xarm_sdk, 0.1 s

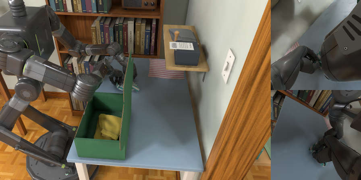R 409 131 791, 2 3 -100, 59 81 4, 0, tips 16 41 123, 21 56 125, 4 56 124, -12 53 122, -28 54 109. L 498 189 789, 4 -2 -100, -95 32 -4, 2, tips 16 -41 122, 21 -58 124, 4 -59 124, -12 -56 122, -27 -58 109. Base. Camera 526 -984 1623, 1 78 -62, 100 0 1
right.set_servo_cartesian([408.6, 130.9, 790.6, 177.7, -0.1, 143.8])
right.set_gripper_position(3)
right.move_thumb(15.8, 41.1, 122.7)
right.move_index(20.5, 56.3, 125.0)
right.move_middle(4.0, 56.5, 124.2)
right.move_ring(-12.1, 52.6, 121.8)
right.move_little(-27.9, 54.4, 109.0)
left.set_servo_cartesian([498.2, 189.5, 788.9, -177.4, -0.1, -108.8])
left.set_gripper_position(18)
left.move_thumb(15.9, -41.5, 121.6)
left.move_index(20.9, -58.0, 124.1)
left.move_middle(3.9, -59.0, 124.0)
left.move_ring(-12.4, -56.3, 121.9)
left.move_little(-27.4, -58.0, 109.2)
base.move(0.0, 0.0, 0.0)

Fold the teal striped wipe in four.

right.set_servo_cartesian([405.7, 129.2, 803.4, 178.3, 0.0, 145.8])
right.set_gripper_position(0)
right.move_thumb(16.0, 48.1, 120.3)
right.move_index(21.0, 51.5, 123.6)
right.move_middle(4.1, 54.2, 123.2)
right.move_little(-27.8, 54.3, 109.0)
left.set_servo_cartesian([498.6, 189.4, 801.5, -177.5, -0.1, -111.3])
left.set_gripper_position(0)
left.move_thumb(16.7, -45.7, 120.0)
left.move_index(20.8, -55.1, 123.1)
left.move_middle(3.9, -57.9, 123.5)
left.move_ring(-12.4, -57.1, 121.9)
left.move_little(-27.2, -58.8, 109.2)
